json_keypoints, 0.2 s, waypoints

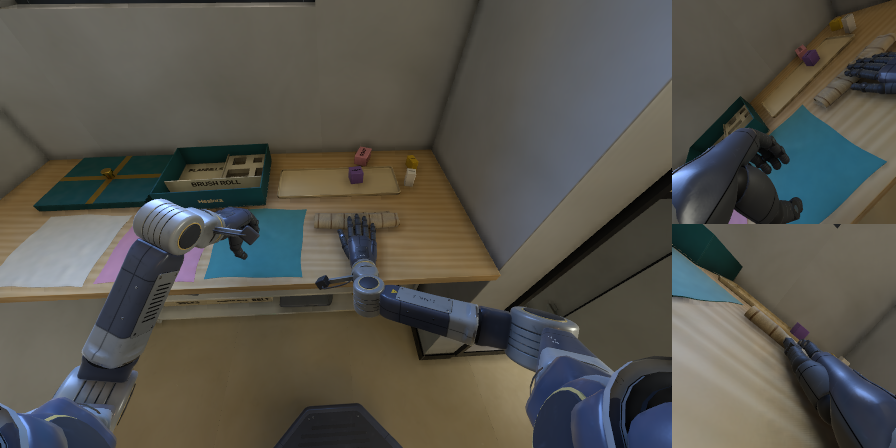R 557 -82 791, 50 -3 -87, 87 -3 50, 32, tips 55 104 74, 27 146 94, 4 155 100, -18 147 95, -40 123 85. L 491 186 937, 6 -1 -100, -98 21 -6, 45, tips 15 -17 124, 21 -77 125, 4 -77 125, -13 -78 122, -28 -80 109. Base. Camera 112 -4 1415, 67 -4 -74, -5 -100 0
{"right": {"points": [497.7, -78.2, 895.1, 535.1, -81.0, 778.2, 579.7, -82.7, 803.9], "thumb": [55.4, 103.6, 74.3], "index": [27.0, 145.5, 93.5], "middle": [4.4, 154.8, 100.4], "ring": [-17.5, 146.7, 95.4], "little": [-40.1, 122.8, 85.0]}, "left": {"points": [484.1, 187.0, 1056.4, 459.7, 192.3, 934.6, 523.0, 178.7, 938.6], "thumb": [15.0, -16.9, 124.3], "index": [21.0, -76.6, 125.3], "middle": [4.1, -77.0, 125.2], "ring": [-12.7, -77.7, 121.6], "little": [-27.5, -79.8, 109.4]}, "base": [0.0, 0.0, 0.000]}

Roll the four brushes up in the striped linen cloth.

{"right": {"points": [498.7, -78.3, 893.9, 536.2, -81.0, 777.3, 579.3, -82.7, 801.7], "thumb": [55.5, 103.6, 74.2], "index": [27.0, 143.5, 96.6], "middle": [4.3, 152.7, 102.5], "ring": [-17.8, 144.5, 97.9]}, "left": {"points": [484.3, 187.0, 1056.3, 459.7, 192.4, 934.5, 523.2, 178.7, 938.5], "thumb": [15.1, -16.7, 124.3], "index": [20.9, -76.5, 125.3], "ring": [-12.8, -77.5, 121.6], "little": [-27.5, -79.6, 109.4]}, "base": [0.1, 0.0, 0.000]}
